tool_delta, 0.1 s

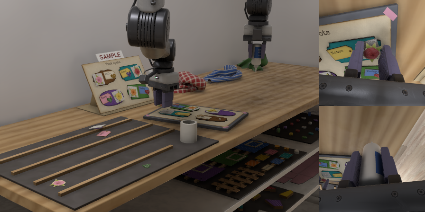R 341 256 1635, 0 100 0, 98 0 -22, 31. L 12 390 1485, 0 100 0, -67 0 74, 28. Base. Camera 441, 0 26 97, 100 0 0

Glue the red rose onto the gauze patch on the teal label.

R500500500500500500497 L483499515500500504497 B500500500
